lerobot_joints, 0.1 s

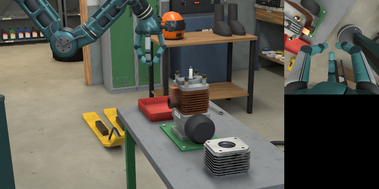R joints 55 26 107 12 -95 166, 362 -368 334, 0 0 -100, -81 59 0, 24, tips 0 -20 152, 18 10 153, -18 10 153. Torso joints 828. Base. Camera -898 -1096 664, 82 49 -30, 51 -86 -3
{"j1.pos": 55.5, "j2.pos": 26.2, "j3.pos": 106.8, "j4.pos": 12.5, "j5.pos": -94.6, "j6.pos": 166.1, "grip.pos": 16, "thumb_x.pos": 0.0, "thumb_y.pos": -20.2, "thumb_z.pos": 152.4, "index_x.pos": 17.9, "index_y.pos": 10.3, "index_z.pos": 152.7, "middle_x.pos": -17.8, "middle_y.pos": 10.3, "middle_z.pos": 152.7, "t1.pos": 828.2, "forward.pos": 0.0, "left.pos": 0.0, "turn_left.pos": 0.0}

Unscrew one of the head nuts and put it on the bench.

{"j1.pos": 55.4, "j2.pos": 26.3, "j3.pos": 106.6, "j4.pos": 12.4, "j5.pos": -94.6, "j6.pos": 166.1, "grip.pos": 17, "thumb_x.pos": 0.0, "thumb_y.pos": -20.1, "thumb_z.pos": 152.4, "index_x.pos": 18.1, "index_y.pos": 10.6, "index_z.pos": 152.8, "middle_x.pos": -18.1, "middle_y.pos": 10.6, "middle_z.pos": 152.8, "t1.pos": 828.2, "forward.pos": 58.0, "left.pos": -0.5, "turn_left.pos": -1.0}
